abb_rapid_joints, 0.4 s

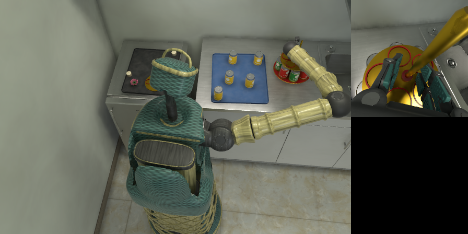R joints 143 69 27 107 -119 -55 73, 789 -599 149, 60 -32 -74, -47 -88 0, 42. Torso joints 653. Base. Camera -691 -262 1602, 52 18 -83, 21 -98 -8
MoveAbsJ [143.5,68.6,27.5,106.8,-118.6,-55.2,73.2], vmax, fine, tool0;
g_MoveTo 41.6;
Set_torso [652.6];
Set_base [0.0,0.0,0.0];

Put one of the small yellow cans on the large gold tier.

MoveAbsJ [151.7,71.7,26.8,113.1,-116.9,-62.7,71.8], vmax, fine, tool0;
